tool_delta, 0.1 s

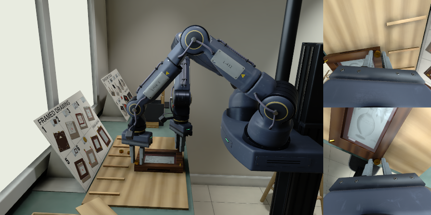R 89 495 1010, 0 100 0, -49 0 87, 26. L -87 495 889, 0 100 0, -96 0 29, 26. Base. Camera 549, 1 30 96, 100 -2 0

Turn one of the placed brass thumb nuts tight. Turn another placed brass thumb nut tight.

R500500500500500500474 L499500500500500500474 B500500500
